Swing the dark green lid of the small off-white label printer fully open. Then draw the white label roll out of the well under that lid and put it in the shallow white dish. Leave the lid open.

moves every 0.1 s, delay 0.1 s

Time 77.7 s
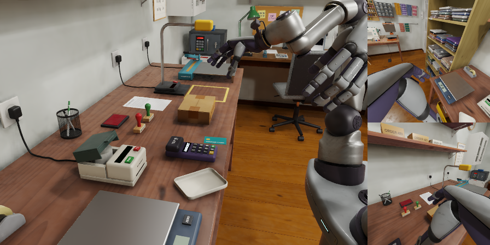C525 R533562496440580490465486593105t516488636i528615637m506616638r482616634 L562539384448580530537489592106t517512636i528385637m505384638r482384634

hold
R496500500499496499500t500506501i499494501m500494500r501494500
R490500501498491497500t500511501i499489501m500488500r501488500
R484499502497487496500t500511501i499487500m500488500r501488500
R480499501497484496500t500512500i499489500m500488500r501489500
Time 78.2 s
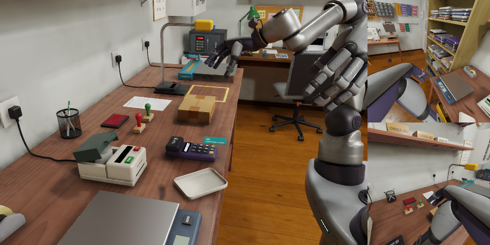C525 R530562496444581483456489589095t517496637i528607639m506608638r483608634 L562539384448580531537489592106t517512636i528385637m506384638r482384634

R477500501497482497500t500511500i499490500m500488500r501489500
R476501501497482497500t500511500i499489500m500488500r501488500
R475502501497482498500t500512500i499490500m500488500r501489500
R473504499497482500500t500511500i499490500m500488500r501488500
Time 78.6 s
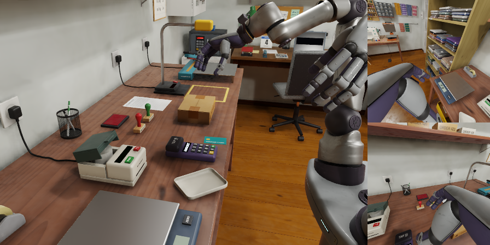C525 R519563496457582463431496572065t517510637i526592638m506592638r485592634 L562539384448580531537489592106t517512636i528385637m506384638r482384634

R473506498498482501500t500510500i499489500m500488500r501488500
R473508497499483503500t500509500i499488500m500488500r501488500
R473510496500484505500t500509500i499487500m500489500r501488500
R474512494500485506500t500510500i499493500m500495500r501494500
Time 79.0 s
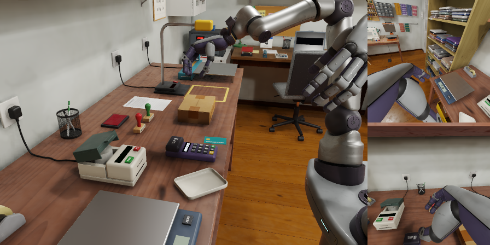C525 R509565494464580452416495554042t517521637i525580638m505579638r486580634 L562539384448580531537489592106t517512636i528385637m506384638r482384634

R474515491501487508500t500500499i500498500m500499500r500496500
R476517488503489509500t501508498i499493498m500496499
R476520485504490511500t500502500i500498500m500498500
R476521484505492513500t500504499i500496499m500499499
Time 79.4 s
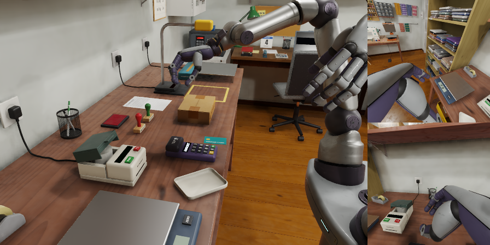C525 R497572490464577448409483537028t517528636i524572638m506574638r486574634 L562539384448580530537489592106t517512636i528385637m505384638r482384634

R477523482506493514500t500510498i500494499m500497499
R479522481506495513500t500501500i500501500m500500501
R478522478507497513500t500502500i500499500m500499500
R478520475508499512500t500496502i500505501m500501501
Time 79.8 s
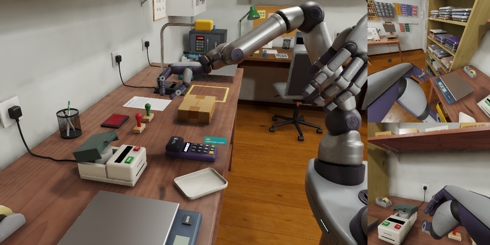C525 R485583481452574452412459525021t517533636i524570637m506572638r486574634 L562539384448580530537489592106t517512636i528385637m506384638r482384634

R478519472509502511500
R478517469511504509500t500498501
R479516468512506507500
R480514467513507507500
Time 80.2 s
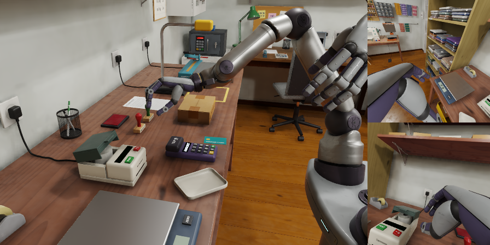C525 R476589470441573464419446522025t517531637i524572638m505573638r486574634 L562539384448580530537489592106t517512636i528385637m506384638r482384634

R480513466513508506500
R480512465513509505500
R480511466514510504500
R482509468513510503500
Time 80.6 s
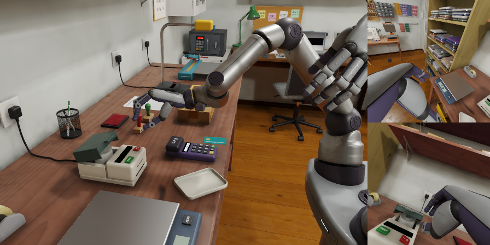C525 R467595456432572487427435521025t517531637i524573638m506573638r486574634 L562539384448580530537489592106t517512636i528385637m506384638r482384634

R484508472512509503500
R486507475512508503500
R489506480510507502500
R491504483508506502500
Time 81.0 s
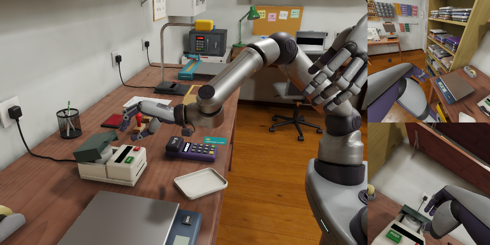C525 R459598445429570512432429517025t517531637i524573638m505572638r486574634 L562539384448580530537489592106t517512636i528385637m506384638r482384634

R495502489505504501500
R498501495
hold
R500500501500500501500
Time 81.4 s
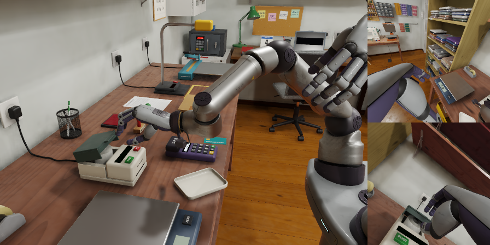C525 R458599442430569518433427517025t517531637i524573638m506572638r486574634 L562539384448580530537489592106t517512636i528385637m506384638r482384634

hold
R500500500500500500500
hold
hold
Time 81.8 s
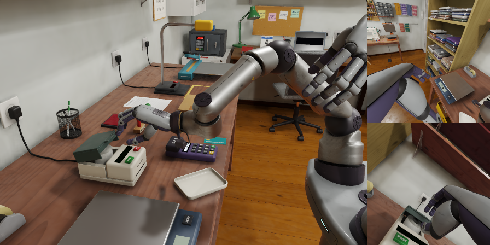C525 R458599442429568518434427517025t517531637i524573638m505572638r486574634 L562539384448580531537489592106t517512636i528385637m505384638r482384634

R492502503500500501500
R480505507501500503500
R474507509501501504500
R476506508501501503500
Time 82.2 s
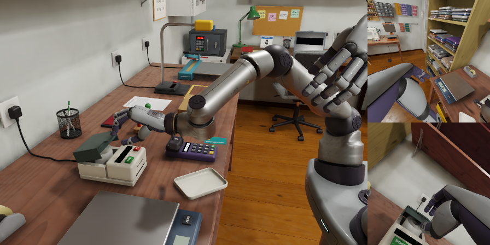C525 R452600444428566519436425516025t517531637i524573638m506572638r486574634 L562539384448580531537489592106t517512636i528385637m506384638r482384634

R480502506501499503500
R485498505500498503500
R487491504500496504500
R487485503501493506500
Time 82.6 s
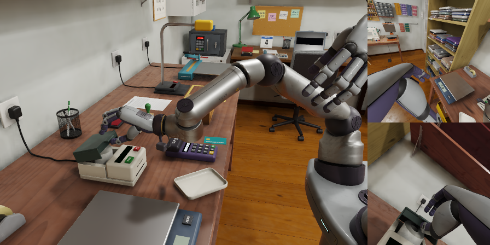C525 R443599447424562517439422514026t517530637i524573638m506572638r486574634 L562539384448580531537489592106t517512636i528385637m506384638r482384634

R485481505501492508500
R482481507501491509500
R478484508501490509500
R475487510501490509500
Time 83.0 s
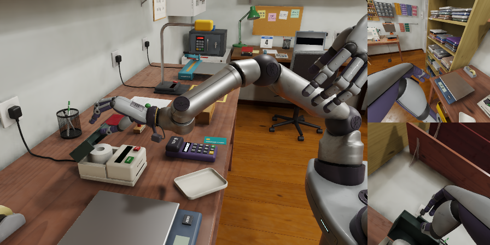C525 R436592449416553509447415506026t517530637i524573638m506572638r486574634 L562539384448580531537489592106t517512636i528385637m505384638r482384634

R474491510500490510500
R473495510499490510500t499500500
R472500510499491510500
R473504510499492509500
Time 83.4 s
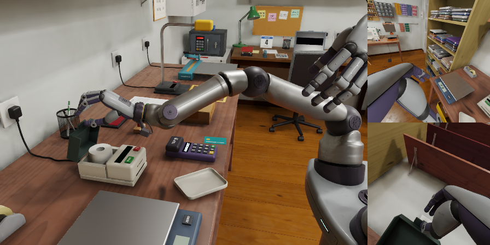C525 R424588453409541496459409499026t517530637i524573638m505572638r486574634 L562539384448580531537489592106t517512636i528385637m505384638r482384634

R477506508500494507500
R484505505
R492503502
R497502501
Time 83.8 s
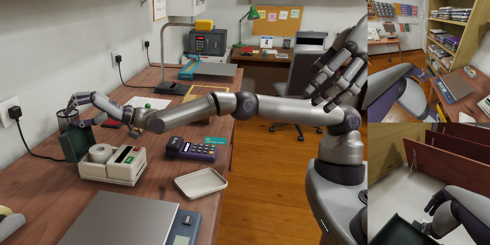C525 R416589456407535490466406496025t516530637i524573638m506572638r486574634 L562539384448580530537489592106t517512636i528385637m505384638r482384634

Rt500499500
hold
Rm500501500
R504498499497501499500t500493500i501506500m500506500r500505500
R511495497494502496500t500486500i501511500m500512500r499511500
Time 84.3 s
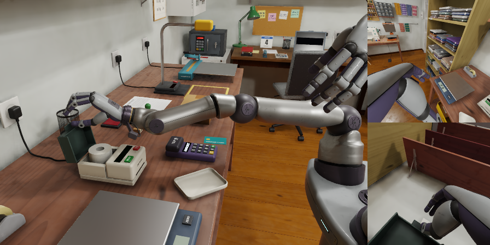C525 R415590456407535490466406496026t517530637i524573638m505573638r486574634 L562539384448580531537489592106t517512636i528385637m506384638r482384634

R516493495492503494500t500480500i502516500m500514500r499511500
R517494495492504493500t500481500i502517500m500516500r499513500
R516496496491504492500t500485500i502516500m500516500r499515500
R515498496489504490500r499514500
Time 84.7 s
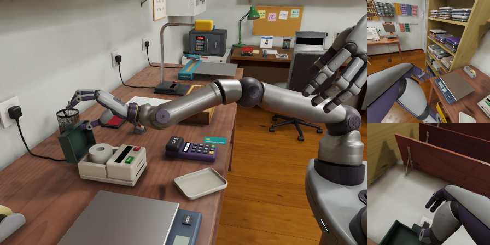C525 R421587454409540490459409508059t516512637i526588638m505587638r485586634 L562539384448580531537489592106t517512636i528385637m506384638r482384634

R515500496488505489500
R514502496488506489500
R513504496487506489500
R513505496487505489500
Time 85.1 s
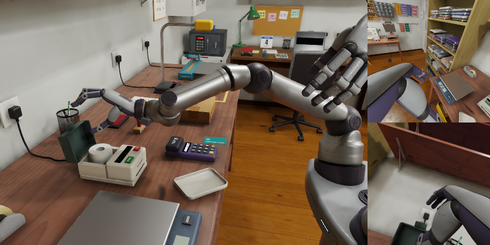C525 R428588453415551488448419527078t516504637i527598638m506599638r484599634 L562539384448580531537489592106t517512636i528385637m506384638r482384634

R513505496488505490500
R512505497488505489500
R511506498487505489500
R511506498487506489500
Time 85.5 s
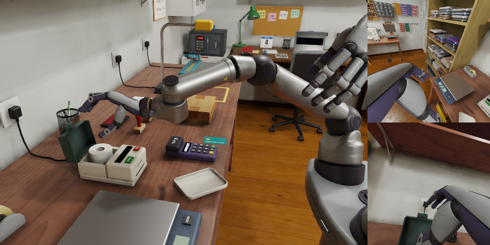C525 R434591450423562483439437548079t516503637i527599638m505599638r484599634 L562539384448580531537489592106t517512636i528385637m505384638r482384634

R509509498487506489500
R507509499487505490500
R504512500487505490500
R502514500487505489500
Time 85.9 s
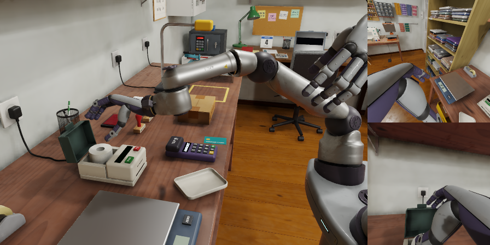C525 R438595449431569476436458564079t516503637i527599638m506599638r484599634 L562539384448580531537489592106t517512636i528385637m506384638r482384634

R500516501488505489500
R498516502487505490500
R498513500490504493500
R499506500
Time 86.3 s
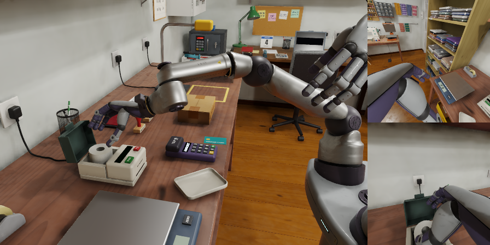C525 R438602449440573467437482575079t516503637i527599638m506599638r484599634 L562539384448580531537489592106t517512636i528385637m506384638r482384634

R500501500499500499500
hold
hold
R499501499
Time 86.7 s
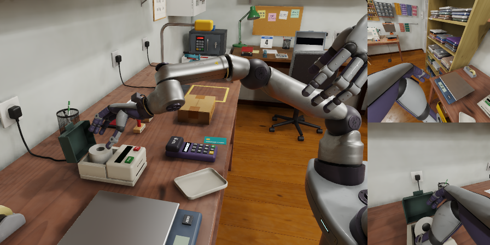C525 R438603449441573466437484576079t516503637i527599638m506599638r484599634 L562539384448580531537489592106t517512636i528385637m506384638r482384634

R495507496
R492515493500501500500
R492517493
R494515495500501500500
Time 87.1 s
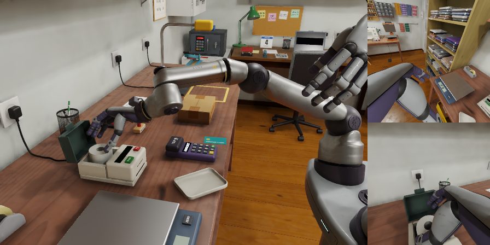C525 R436607447441574467437484576079t516503637i527599638m505599638r484599634 L562539384448580530537489592106t517512636i528385637m505384638r482384634

R496514498
R499513499
R500507500
hold
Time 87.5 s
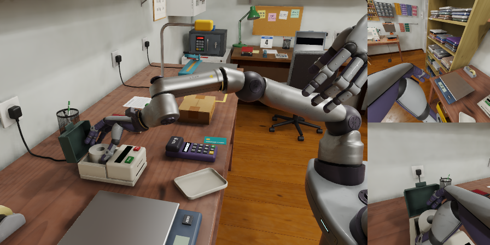C525 R434613446441574467438484577078t517504637i527599638m505599638r484599634 L562539384448580530537489592106t517512636i528385637m505384638r482384634

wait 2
Rt499503500i500497500m500497500r500498500
Rt499508500i499492500m500492500r501493500
Rt499512500i499488500m500488500r501489500
Rt500511500i499488500m500488500r501489500
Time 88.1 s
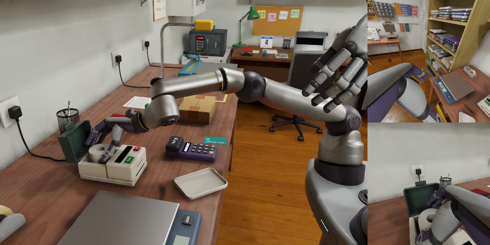C525 R435613446441574467438484577069t517509637i526594638m505594638r484596634 L562539384448580531537489592106t517512636i528385637m505384638r482384634

Rt500504500i499488500m500500499r501488500
Rt500504500i500500499m500499499r500496500
Rt500510499i500500499m500497498
Rt500516498i500498499m500494499r500497499
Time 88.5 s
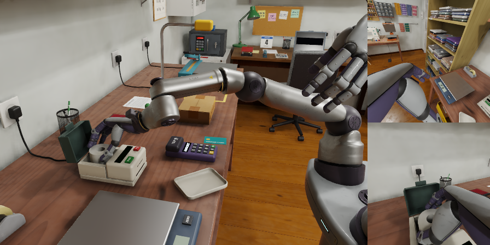C525 R435613446441574467438484577059t517511637i525583638m505591638r485586634 L562539384448580531537489592106t517512636i528385637m506384638r482384634

R500499500i500496500
R500496500t500516498i500494500m500490499
R500491500i500495500m500489499
R500483500t499515498
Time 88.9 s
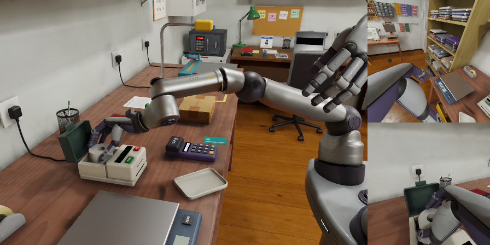C525 R435613446441574467438484577055t518515637i525582637m506592638r485588634 L562539384448580531537489592106t517512636i528385637m506384638r482384634

R500476500i500499500m500489498
R500471500t498516498
R500469500
R500472500
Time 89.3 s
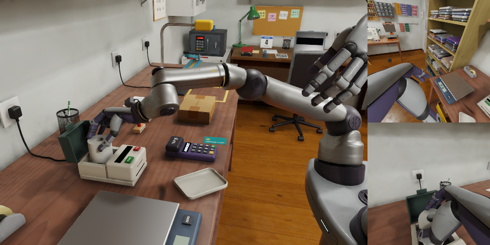C525 R435601446441574467438484577054t518515637i525579637m506591638r485588634 L562539384448580531537489592106t517512636i528385637m506384638r482384634

R500477500
R500487500
R500495500
hold
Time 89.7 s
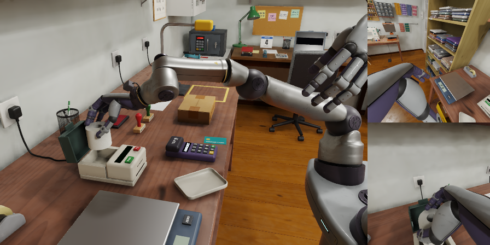C525 R435594446441574467438484577054t518514637i525579637m506591638r485588634 L562539384448580531537489592106t517512636i528385637m506384638r482384634

hold
R513500497
R528500493
R537497491
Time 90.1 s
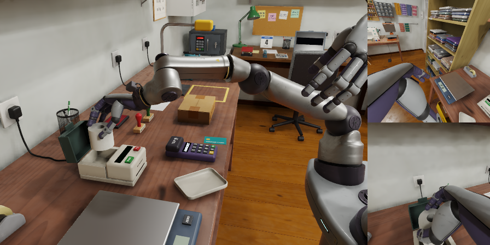C525 R440593445441573467438484577054t518515637i525579637m506591638r485588634 L562539384448580531537489592106t517512636i528385637m506384638r482384634

R541500491
R545500490
R547501490t497516498
R547500490
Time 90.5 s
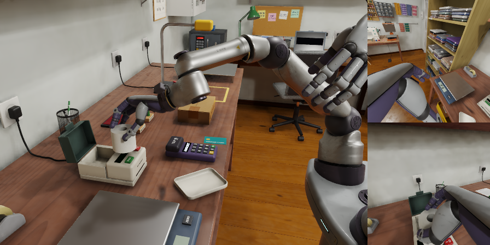C525 R459593440440573467438484577054t518514637i525579637m506591638r485588634 L562539384448580531537489592106t517512636i528385637m505384638r482384634

R547501489
R546504489
R543509491
R541513491
